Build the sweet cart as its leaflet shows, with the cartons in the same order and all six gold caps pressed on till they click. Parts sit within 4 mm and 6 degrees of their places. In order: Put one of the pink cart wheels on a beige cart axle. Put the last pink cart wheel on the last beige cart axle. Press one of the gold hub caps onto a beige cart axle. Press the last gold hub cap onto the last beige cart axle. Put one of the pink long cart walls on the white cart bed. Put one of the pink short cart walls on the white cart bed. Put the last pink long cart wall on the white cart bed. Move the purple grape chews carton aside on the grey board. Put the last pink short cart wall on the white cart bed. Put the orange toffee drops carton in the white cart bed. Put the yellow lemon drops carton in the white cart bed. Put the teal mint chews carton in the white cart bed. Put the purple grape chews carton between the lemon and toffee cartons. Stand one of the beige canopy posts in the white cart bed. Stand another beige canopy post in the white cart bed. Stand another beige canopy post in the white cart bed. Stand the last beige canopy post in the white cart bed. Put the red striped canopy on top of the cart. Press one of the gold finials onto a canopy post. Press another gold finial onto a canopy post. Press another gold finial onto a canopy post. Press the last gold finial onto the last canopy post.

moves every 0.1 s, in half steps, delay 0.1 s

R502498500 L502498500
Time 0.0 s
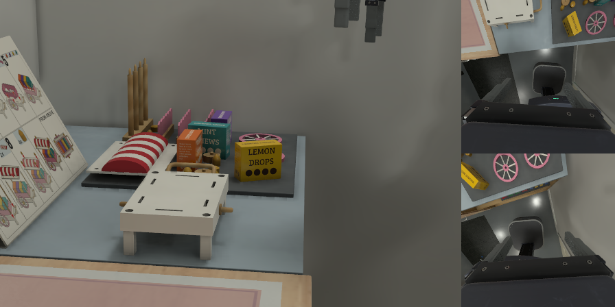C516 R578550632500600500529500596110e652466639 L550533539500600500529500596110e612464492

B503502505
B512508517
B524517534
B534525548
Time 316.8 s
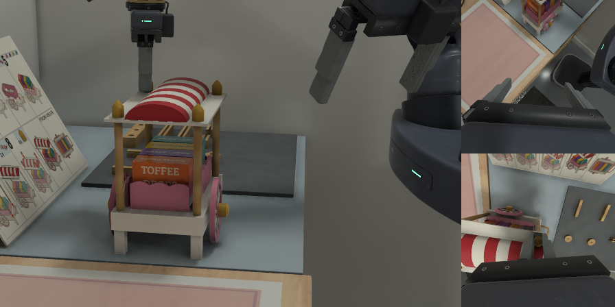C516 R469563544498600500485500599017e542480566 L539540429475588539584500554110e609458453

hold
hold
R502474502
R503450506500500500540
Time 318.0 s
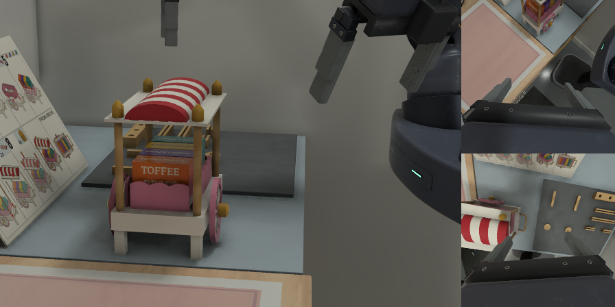C516 R477546569498600500485500599110e553467581 L539539429475588539584500554110e609458453

R530504595
R526516579
R518522552
R510524527
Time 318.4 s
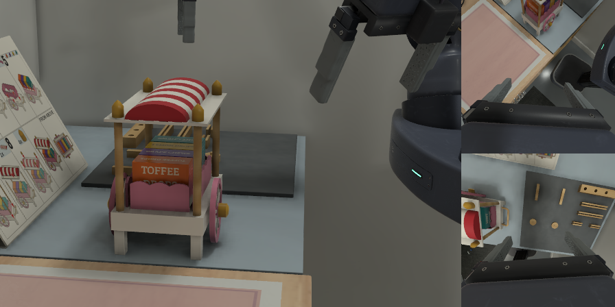C516 R483547591499600500485500599110e558464591 L539539429475588539584500554110e609458453

R503514510
R502504502
hold
hold
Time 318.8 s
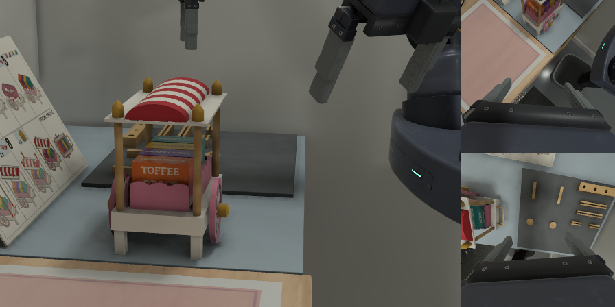C516 R484550592499600500485500599110e558464593 L539539429475589539584500554110e609458453

hold
hold
hold
hold
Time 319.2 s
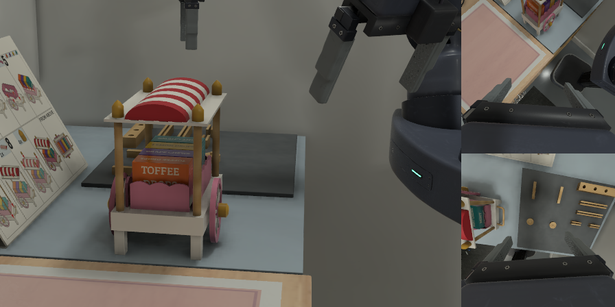C516 R484550592499600500485500599110e558464592 L539539429475589539584500554110e609458453

hold
hold
hold
hold
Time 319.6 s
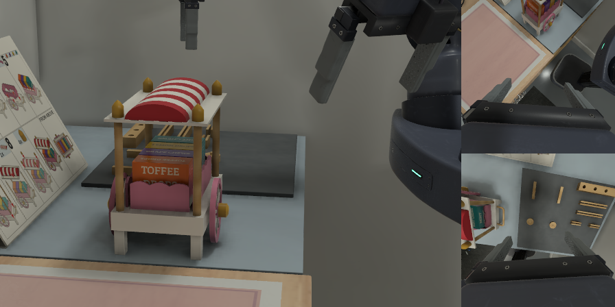C516 R484550592499600500485500599110e558464592 L539539429475589539584500554110e609458453

done
